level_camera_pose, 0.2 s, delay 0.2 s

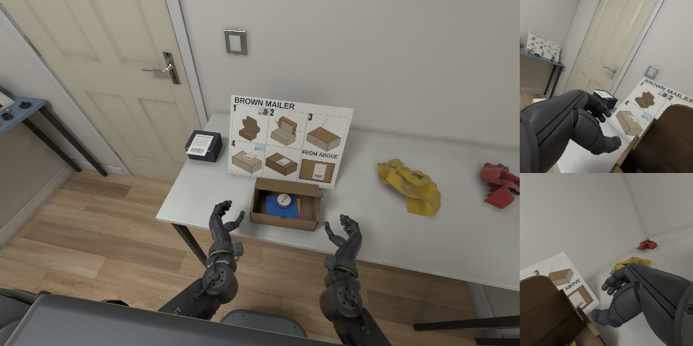R 209 544 252, -26 32 91, 94 -14 32, 34, tips 13 16 104, 17 63 105, 3 63 105, -10 63 102, -23 64 92. L -72 545 292, 50 32 80, 81 15 -57, 34, tips 13 -16 104, 18 -63 105, 3 -62 105, -10 -63 102, -23 -65 92. Base. Head 8 52. Camera 683, 0 79 61, 100 0 0
R552636313474532591594486532034t500500500i500500500m500500500r500500500l500500500 L482636323550532580581515443034t500500500i500500500m500500500r500500500l500500500 B500500500 E500500

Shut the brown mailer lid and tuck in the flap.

R555635317460541582586486549021t500507500i500493500m500493500r500493500l500493500 L486633321554535577573526437034i500499500m500501500
